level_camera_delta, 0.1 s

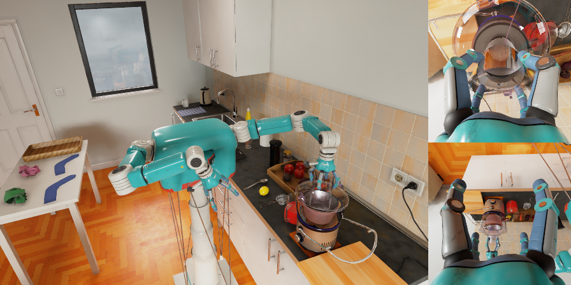R -9 652 887, 41 90 14, 37 -31 88, 126, tips 0 -73 123, 72 0 123, 0 72 123, -72 0 123. L 443 690 987, -1 100 0, -81 -1 59, 81, tips 0 46 123, 43 0 123, 0 -49 123, -52 0 123. Base. Camera 1046, -2 43 90, 100 6 0

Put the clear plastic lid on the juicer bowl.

R500500500 L500500500500500500485t500474494i459500484m501543487r543501489 B500500500
